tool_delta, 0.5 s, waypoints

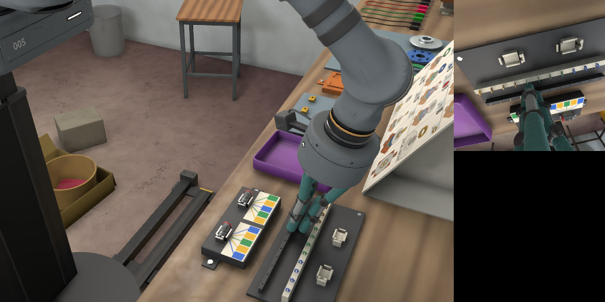R 113 564 563, -23 97 11, 6 13 -99, 8. Camera 1391, 0 60 80, 100 1 0

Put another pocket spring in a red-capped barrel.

R500500500500500500492
